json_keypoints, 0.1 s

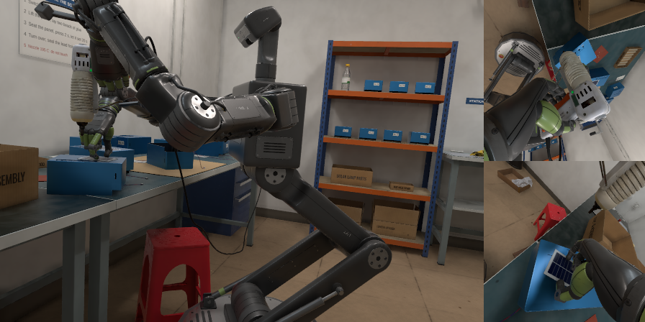R 493 23 814, -1 -2 -100, 31 95 -2, 30, tips 15 15 111, 16 75 110, 6 44 66, -10 41 59, -21 40 53. L 460 152 1061, -2 -100 3, 6 2 100, 51, tips 15 -14 124, 21 -80 125, 4 -80 125, -13 -80 122, -27 -88 109. Base. Camera 312 1110 965, -21 -97 -12, -98 20 7
{"right": {"points": [493.5, 25.4, 933.9, 485.2, -0.2, 814.3, 500.6, 46.9, 813.5], "thumb": [14.7, 14.9, 111.1], "index": [15.9, 75.4, 109.9], "middle": [6.0, 43.6, 66.3], "ring": [-9.6, 40.8, 58.8], "little": [-21.2, 40.2, 53.3]}, "left": {"points": [461.6, 272.0, 1057.6, 461.8, 152.9, 1096.0, 457.6, 151.2, 1025.3], "thumb": [14.7, -14.0, 124.4], "index": [20.6, -80.1, 125.3], "middle": [4.1, -79.6, 125.4], "ring": [-12.9, -79.7, 121.6], "little": [-27.2, -88.5, 109.4]}, "base": [0.0, 0.0, 0.000]}

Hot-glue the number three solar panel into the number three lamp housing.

{"right": {"points": [494.7, 27.1, 939.5, 489.1, 1.1, 820.2, 499.3, 46.7, 818.9], "thumb": [14.9, 17.8, 110.6], "index": [15.9, 74.9, 109.4], "middle": [6.0, 44.6, 64.2], "ring": [-10.6, 41.8, 57.8], "little": [-20.8, 40.4, 53.0]}, "left": {"points": [446.2, 266.7, 1043.7, 443.0, 148.9, 1079.9, 441.0, 145.1, 1024.1], "thumb": [14.3, -24.0, 123.4], "index": [21.1, -73.5, 125.0], "middle": [4.5, -72.6, 124.7], "ring": [-13.0, -78.6, 121.5], "little": [-27.5, -89.9, 108.6]}, "base": [-0.1, 0.0, 0.001]}
